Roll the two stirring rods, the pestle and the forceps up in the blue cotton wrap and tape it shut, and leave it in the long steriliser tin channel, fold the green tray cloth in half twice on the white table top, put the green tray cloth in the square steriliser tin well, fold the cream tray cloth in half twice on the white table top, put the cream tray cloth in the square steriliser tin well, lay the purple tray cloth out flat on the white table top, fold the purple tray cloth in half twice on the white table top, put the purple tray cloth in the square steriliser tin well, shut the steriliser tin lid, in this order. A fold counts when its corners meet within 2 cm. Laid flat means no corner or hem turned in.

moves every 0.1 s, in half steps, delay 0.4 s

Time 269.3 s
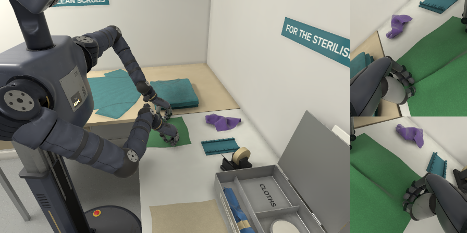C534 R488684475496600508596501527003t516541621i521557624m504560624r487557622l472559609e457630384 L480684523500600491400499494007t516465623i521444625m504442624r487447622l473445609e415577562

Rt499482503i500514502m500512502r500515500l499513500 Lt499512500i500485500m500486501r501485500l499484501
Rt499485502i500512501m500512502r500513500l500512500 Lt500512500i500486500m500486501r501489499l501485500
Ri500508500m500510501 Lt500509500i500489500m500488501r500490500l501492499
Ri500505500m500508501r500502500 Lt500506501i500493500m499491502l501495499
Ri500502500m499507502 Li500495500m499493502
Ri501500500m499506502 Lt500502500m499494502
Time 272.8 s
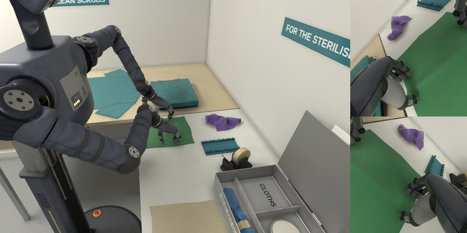C534 R488683475500600501595500531046t514516624i521577625m504578626r487578622l472581610e458628386 L479683524500600500400500496046t515483624i521422625m504423625r487422622l472420609e414577562

R502504500498500498500 L500504500
R502510500 L502508500
R502512500 L502510502502502500500
R502510500e502496504 L502510502
R502506500498500498500 L502506498
Rt501501500
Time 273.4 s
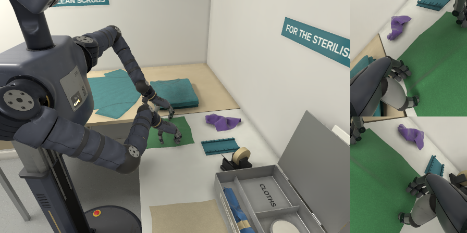C534 R488683475500600500595500531050t514514624i521579625m504579625r487579622l472582609e458628386 L480683524500600500400500496050t515486624i521421625m504421625r487421622l472418609e415577562

hold
Rt501501500 Lm500499501
Rt501505500i500496500m500496500r500496500l500497500 Lt501495501i500504501m500503501r500505500l500504500
Rt501513500i500488500m500488500r500488500l500489500 Lt500487500i500512500m500511500r500512500l500512500
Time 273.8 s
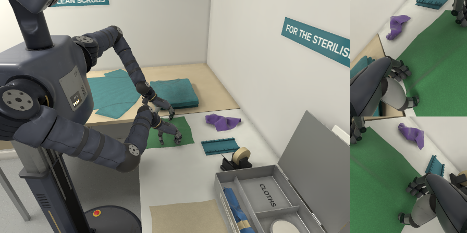C534 R488684475501600499595499531050t514514624i521579625m504579625r487579622l472582609e458628387 L480684524500600501400500497050t515486624i521421625m504421625r487421622l472418609e417577562

Ri500488500m500488500r500488500l500489500 L500506502m500512500r500512500l500512500
Rt500512500i500489500m500489500r500489500l500489500 Lt500488500i500512500m500512500l501511500
Rt500509500l500495500 Lt501497499i500502500m501500500r500504500l501505500
R502506500500500500500t500501500i500498500m500499500r500494500l500492500 L500506502t501493498i500504499m500500499r500505500l500505500
Rt501506498i500495499m500497499r500493500l500492500 Lt502489497i500506498m500502499r500506500l500505500
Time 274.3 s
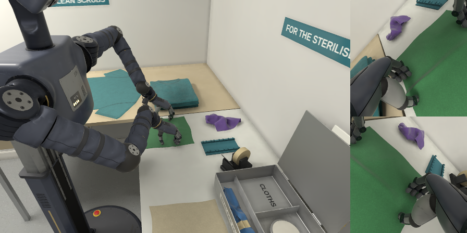C534 R488684475501600499595500531044t515516624i521575626m504575625r487575622l472578610e458628387 L480684524500600501400500497043t515482625i521425626m504425625r487426622l472423609e417578562

Rt502510497i500493498m500496499r500494500l500492500
hold
hold
R500504498t500503500i500498500m500498500r500498500 Li500502500m500501500r500501500
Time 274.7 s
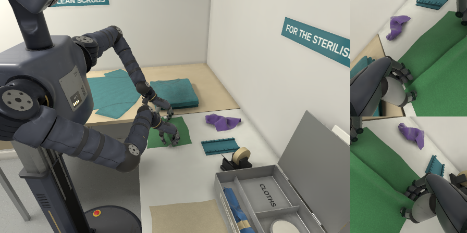C534 R488684475501600499595500531023t514527625i521564626m504565625r487564622l472567610e458628387 L480684524500600501400500497024t515473624i521434625m504433625r487435622l473434609e417578562

Ri500498500l500499500 L498504500l500501500
Rr500498500 Lt500499500r500501500
Rt500499501r500498500l500498500 Lt500498500i500502500m500501501r500501500l500501500
Rt500497501i500500501r500498500l500498500
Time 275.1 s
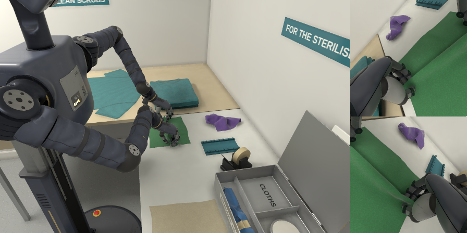C534 R489685475501600499595499531008t516536622i521558624m504560624r487558622l472559610e458628387 L480685524500600501400500497010t516463622i521439624m504437624r487439622l473438609e417578562

R500506500t499496501i500501501 Lr500501500l500501500
Rm500499501r500498500l500498500 Lt499500500r500502500l500502500
Rt499496501 L498506502t499502501
Rm500500501 Lt499504502i500499501
Lt499505502r500501500
R500508498 Ll500501500
Lr500502500
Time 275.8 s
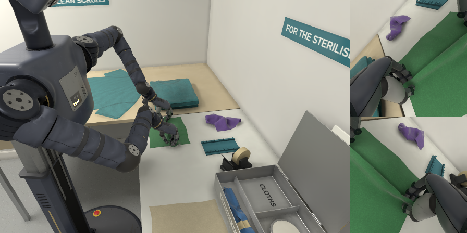C534 R489685475501600499595499531007t515535623i521556624m504558624r487554622l472556610e458628387 L480685524501600501400501497005t516461622i521442624m504439624r487442622l472440609e417578562

Lt500503501m500500501l500501500
hold
Rt500497502 Lt500503501l500501500
Rt500498501 Lt500501500
Rt500503500i500498500m500499500 Lt500497499i500502500m500501500
Rt501505499i500496500m500498500r500499500l500499500 Lt500495499
Li500503500m500501500
R502506498t501504499i500497499m500498500r500498500l501498500 L498506502m500501500r500501500l500501500
R500506498t500504499i500497499m500498500r500498500l501498500 Lt500497499m500501500
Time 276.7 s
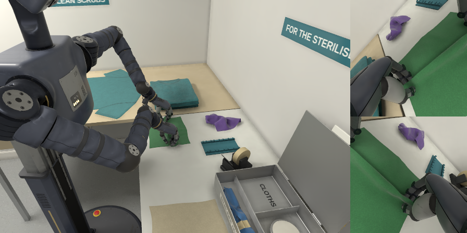C534 R488684475501600499595499531007t515535623i521557625m504558625r487553622l472555610e458628387 L480684524501600501400501497008t515464623i521442624m504440625r487445622l472443609e417578562

Rm500498500 Li499502499m500502500r500502500l500502500
hold
Rr500499500l500499500
Rm500498499 L498504502
